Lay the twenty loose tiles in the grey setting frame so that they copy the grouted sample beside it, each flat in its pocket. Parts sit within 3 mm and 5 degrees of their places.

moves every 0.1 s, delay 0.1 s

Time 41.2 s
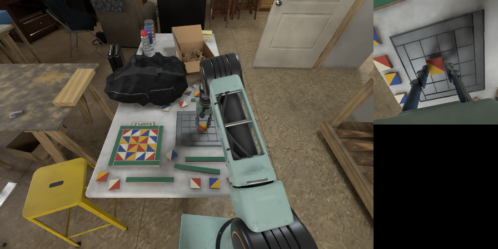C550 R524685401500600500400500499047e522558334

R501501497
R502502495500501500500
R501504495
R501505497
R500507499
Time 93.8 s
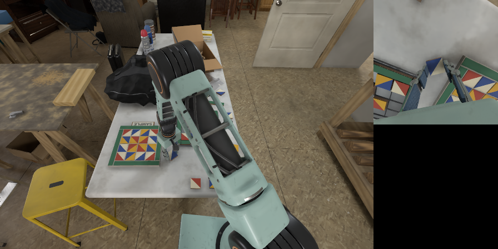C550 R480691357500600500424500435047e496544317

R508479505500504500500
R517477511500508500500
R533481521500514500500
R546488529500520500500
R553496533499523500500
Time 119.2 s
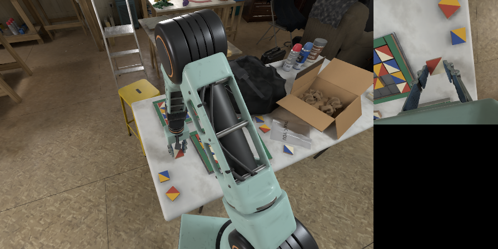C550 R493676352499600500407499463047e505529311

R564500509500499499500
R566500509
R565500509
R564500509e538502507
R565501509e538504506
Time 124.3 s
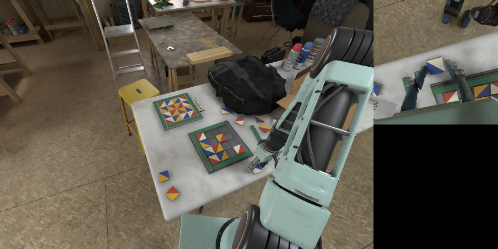C550 R589690339500600500407500462061e574537316

R500500500500500500483
hold
hold
hold
hold
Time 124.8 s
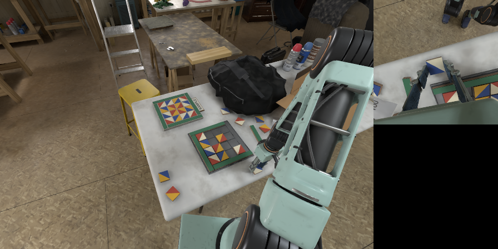C550 R589690339500600500407500462047e574537316

hold
R500493500500500500496
R499486500500501500500
R496480502500505500500
R493478506500511500500
R487483510499521500500
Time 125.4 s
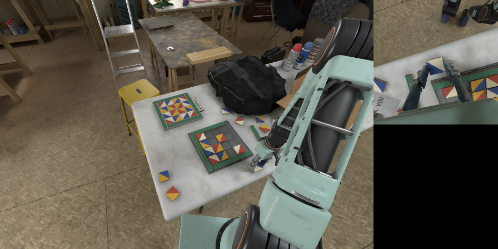C550 R588684340500600500405500467047e572533314

R482490514500529500500
R479496517500534500500
R477499517500536500500
R477500517500536500500
R477500518500535500500
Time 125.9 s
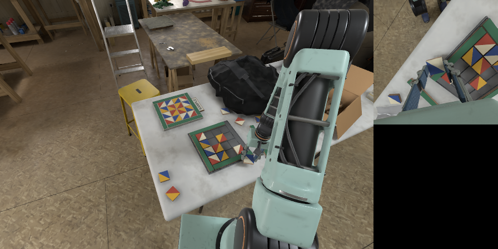C550 R577680348500600500403500525047e557530317

R477500517500536500500
R477501517500536500500
R478503517501535500500
R479505516501533499500
R483507512500526499500e472513509
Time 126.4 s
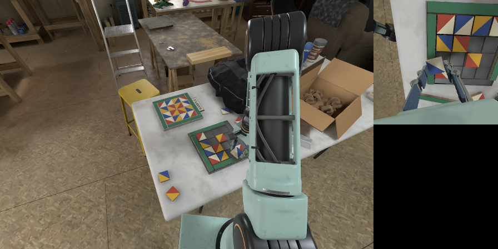C550 R566681356500600500435500576047e540534323

R488508509500518500500
R494506505501510500500
hold
hold
hold
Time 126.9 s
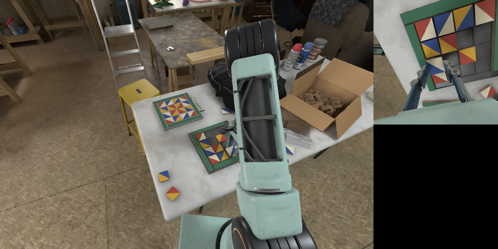C550 R560684360500600500461500592047e532538326

R500500500499500501500
hold
hold
R500503500500501500500
R500507500
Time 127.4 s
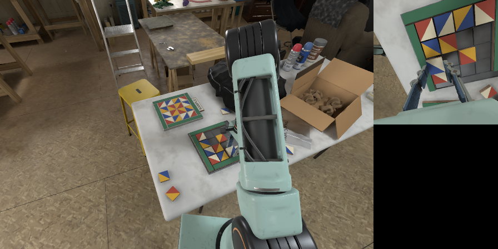C550 R560684360499600500461500592047e532538326

R500508500
R500507500
R500505500
R500503500
hold
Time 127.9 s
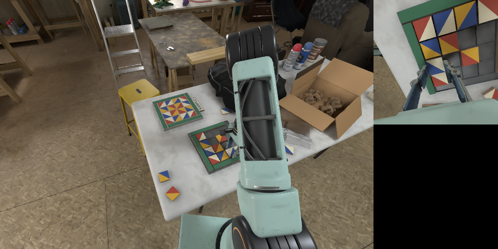C550 R560687360500600500461500592047e533541328

R499500500500500500510
R499500500500500500506
hold
hold
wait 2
R500494500
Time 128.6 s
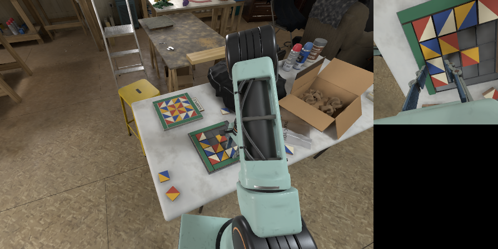C550 R560688360500600500461500592053e533541328

R502488500500500500508
R510484501500497500500
R521483502500494500500
R538487503500490500500
R553493503500485500500
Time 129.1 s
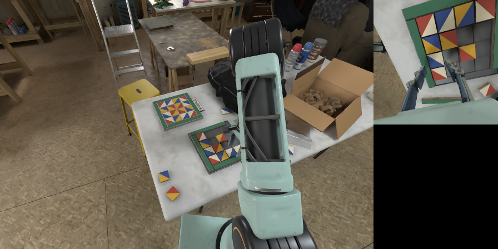C550 R564681361500600500457500591062e535537325

R562498503500483500500
R564500504500482500500
R566500504500481500500
R566500504500482500500e541516499
R565501504500482500500e539519498
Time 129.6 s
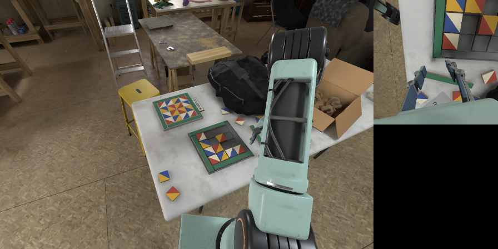C550 R597679363500600500431500573062e558541325

R565502504501482499500e541522496
R564506504501482499500
R561511503501483499500
R548514503501487500500
R533514502501491500500
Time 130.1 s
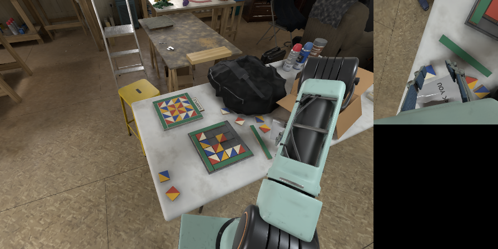C550 R632682365500600499411500545062e580555324

R516509502501495499500
R505504502
hold
hold
hold
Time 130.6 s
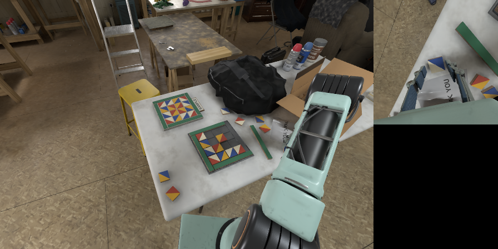C550 R641686366500600500407500537062e587563322

R499504502
R499509503500501500500
R499511502
R500509501
R500505501
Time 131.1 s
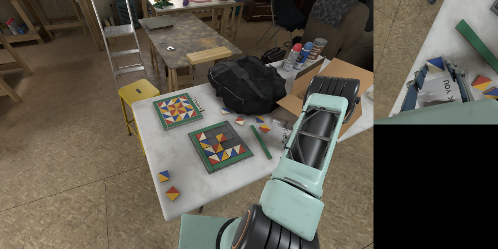C550 R641689367500600500408500538062e587565323

R500502500
hold
hold
hold
R500500500500500500483
hold
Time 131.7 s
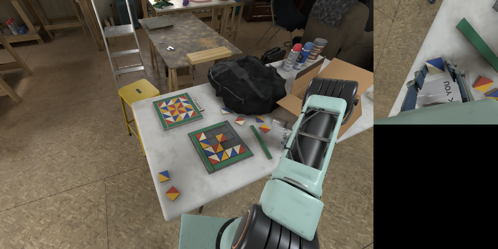C550 R641690367500600500408500538061e587566323

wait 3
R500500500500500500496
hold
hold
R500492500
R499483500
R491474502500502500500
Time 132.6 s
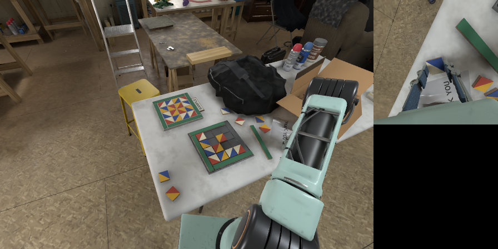C550 R640689367500600500408500538047e587565323

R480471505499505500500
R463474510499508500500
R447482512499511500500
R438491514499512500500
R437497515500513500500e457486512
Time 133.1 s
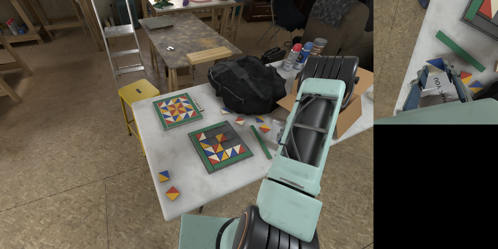C550 R625676371500600500413500549047e575551324

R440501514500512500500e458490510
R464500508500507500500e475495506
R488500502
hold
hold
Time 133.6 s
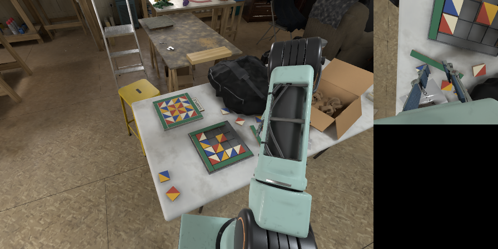C550 R602676376501600500422501562044e558546328

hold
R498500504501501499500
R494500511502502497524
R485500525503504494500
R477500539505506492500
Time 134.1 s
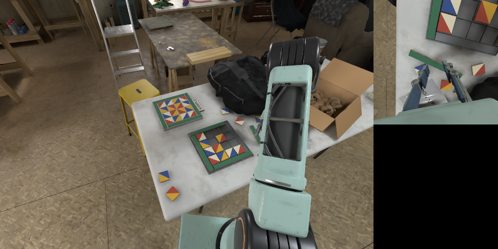C550 R600676378502600502422501563044e556546329

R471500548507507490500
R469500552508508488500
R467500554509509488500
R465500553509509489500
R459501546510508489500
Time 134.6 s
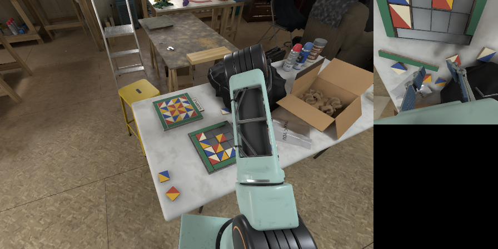C550 R585676402521597512433505574068e534555335

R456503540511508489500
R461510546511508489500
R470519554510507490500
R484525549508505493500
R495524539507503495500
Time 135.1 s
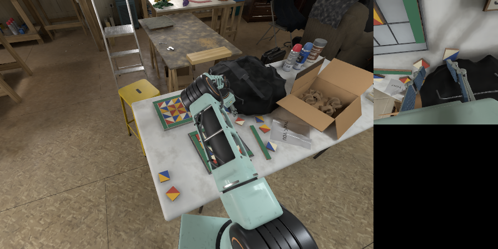C550 R565680428542588524446503584068e512580337

R502516521
R502508508
hold
hold
hold
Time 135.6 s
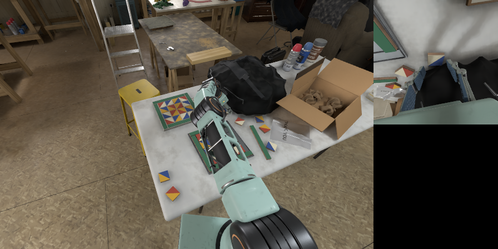C550 R563687439547584527449500586068e519597338

hold
R501500500
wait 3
R497500499
R493501499
R491503499
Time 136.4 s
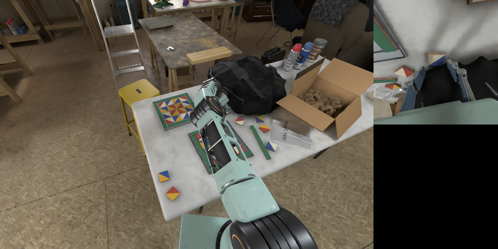C550 R563687439547584528449500586068e518597338

R493504499
R495506500
R497507500
R500505499
R501502500
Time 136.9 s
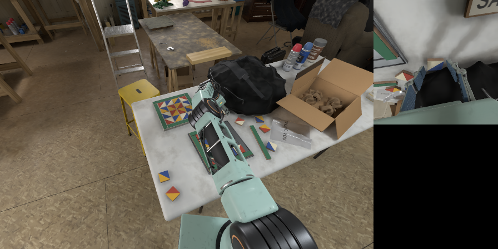C550 R559690438547584528449500586068e517599338

hold
hold
hold
R500500500500500500475
hold
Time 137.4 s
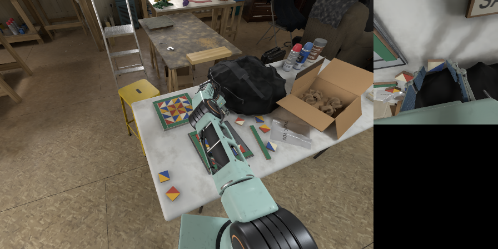C550 R560691438547584528449500586068e517599338

hold
hold
hold
R500500500
hold
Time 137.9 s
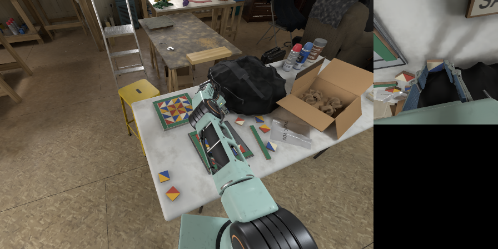C550 R560690438547584528449500586051e517599338

hold
R498494499
R496486496
R494478488500499500490
R494476478500497500500
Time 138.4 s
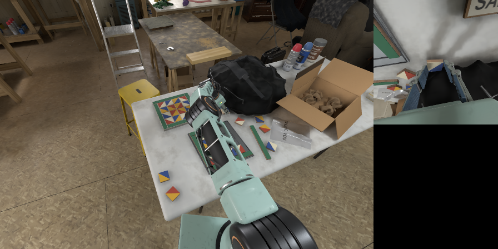C550 R558687437546584528448500586050e514596337

R497482466501496501500e464453486
R502489457500495501500
R505496448500493501500
R504499440500492501500
R501503436500492501500
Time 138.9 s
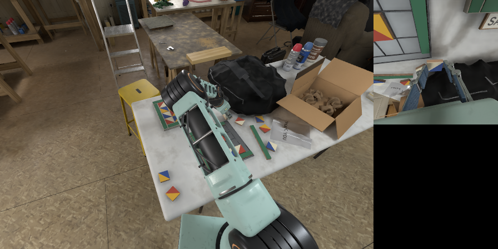C550 R558680415541584536439496579050e499569330

R500506436500492501500
R500508446500493501500
R500509461500495501500
R500508477499497501500
R501505490
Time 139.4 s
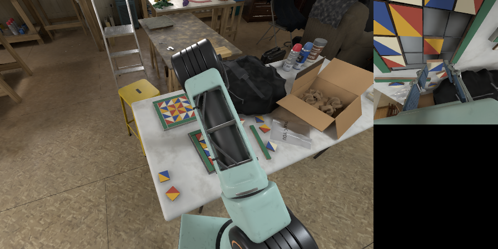C550 R558683388535584542429494570050e507548325

hold
hold
hold
hold
R499501499
R498503498
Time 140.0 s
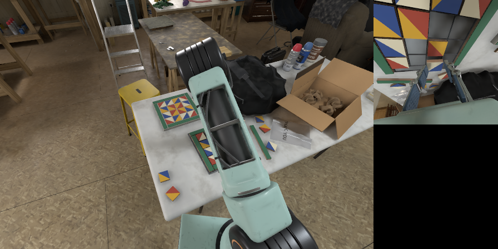C550 R559684386534584542429494570050e509547326

R498505498
R499507499
R499508500
R500507501
R500504500
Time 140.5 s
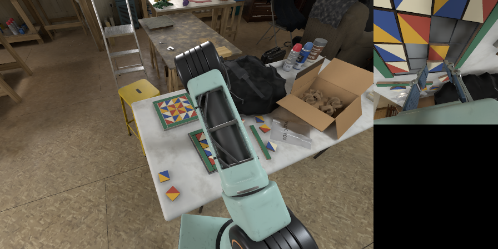C550 R558687386534584542429494570050e508549327

R500504500500500500510
R500504500500500500506
hold
hold
hold
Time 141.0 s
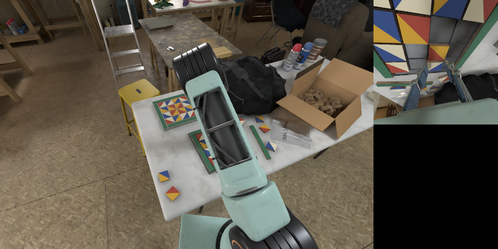C550 R558687386535584541429495570052e507550327

hold
hold
hold
R500498499
R500494499499501501505
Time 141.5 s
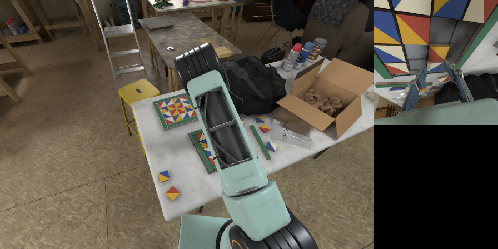C550 R558687386534584542429494570055e508550327

R501492500496504506500
R503493501492509512500
R506497504485516521500
R508499507479520527500
R509499507480519524500
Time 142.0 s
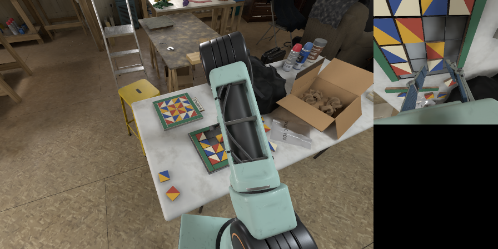C550 R559685387520596522444493582061e521545328

R506500504484515518500
R501501501491508510500
hold
R500500500499501501500
hold
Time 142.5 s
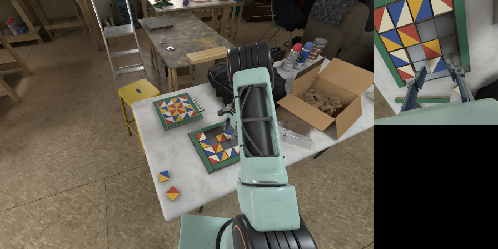C550 R561685388500600500460500592061e537551333

hold
hold
R500500501
R500501502501499499500
R500506501
R500511500
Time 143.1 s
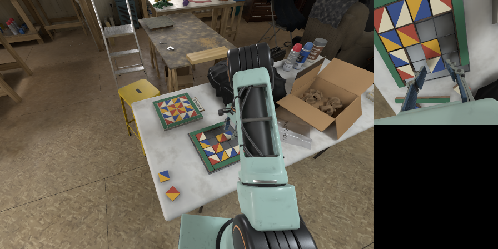C550 R561685389500600500461500592061e537551333

R500509500
R500504500
hold
R500500500500500500484
hold
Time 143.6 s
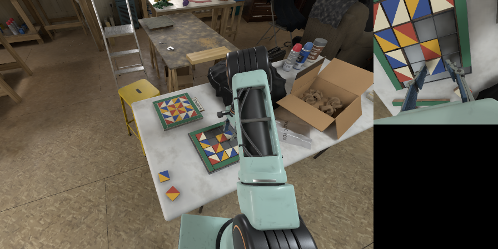C550 R561688389501600501460500592061e537554334

hold
hold
hold
hold
R500500500500500501505
hold
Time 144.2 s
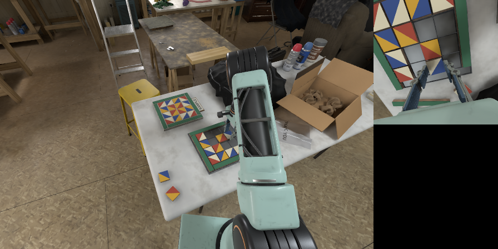C550 R561688389501600501460500592048e537554334

hold
hold
hold
hold
R500494500
R502488501500499500508
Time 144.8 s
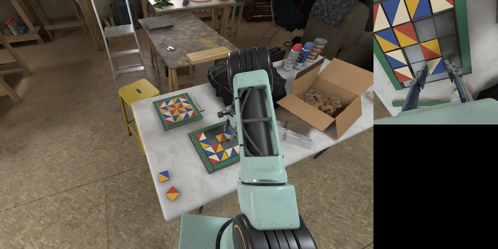C550 R561688389500600500460499592053e538554334

R508484505501495500500
R518484509502490499500
R532488517504481499500
R546494525507472499500
R554499528508469498500
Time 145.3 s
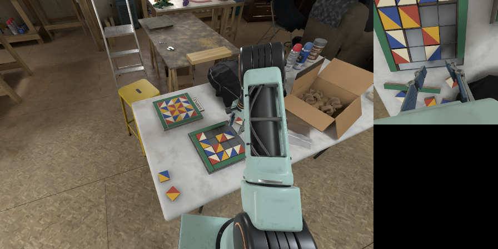C550 R572680395500600505441496581061e543550333

R557500529509467497500
R556500527509466496500
R557501525510466495500
R555506527510468493500
R553510529510470493500
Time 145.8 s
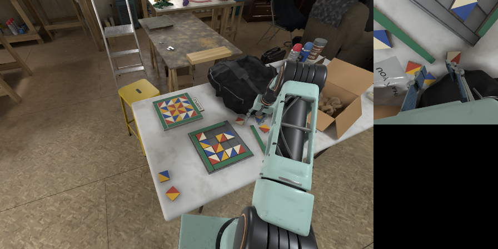C550 R599680408499598519407492536061e569560331

R541513526508476494500
R529513520506483495500
R514509512503491497500
R505505505
R500501502501500499500
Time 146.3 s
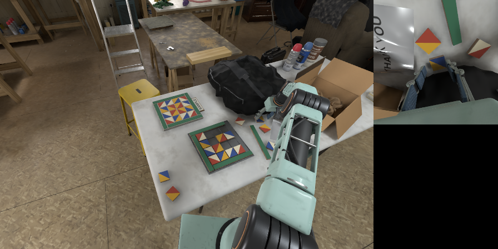C550 R618686420498595530400499497061e583581329

hold
hold
hold
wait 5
R496503499
R493506499500499500500
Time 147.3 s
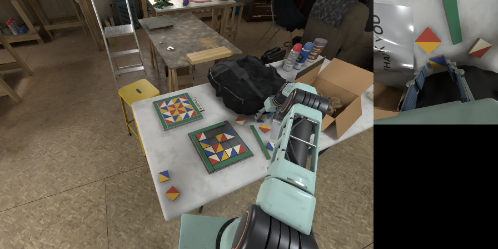C550 R618686420499595530400500497061e583581329

R494508499
R497509499
R499508499
R500505500
hold
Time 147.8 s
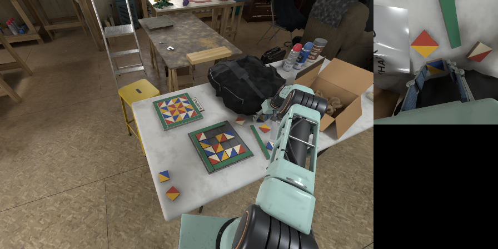C550 R616690420499595530400500496061e582582329

hold
R500500500500500500482
hold
hold
hold
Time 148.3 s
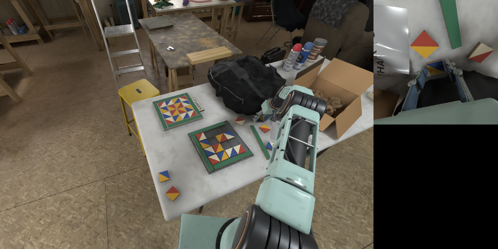C550 R616691420499595530400500496050e582582329

hold
hold
R500500500500500500494
hold
hold
